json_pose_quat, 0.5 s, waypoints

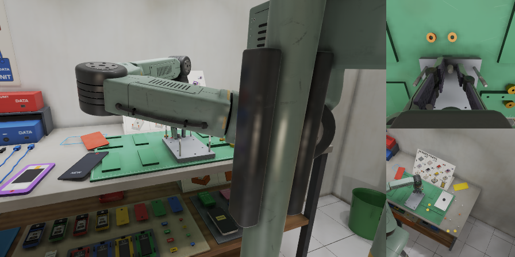R 681 72 41, 0 0 -100, 3 -100 0, 24. Base. Camera -59 284 284, 90 -33 -28, -34 -94 1
{"arm": {"position": [0.681, 0.072, 0.041], "rotation": [0.000, -1.000, -0.014, -0.001], "gripper": 0.024}, "base": [0.000, 0.000, 0.000]}

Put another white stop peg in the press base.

{"arm": {"position": [0.694, 0.050, 0.105], "gripper": 0.028}}
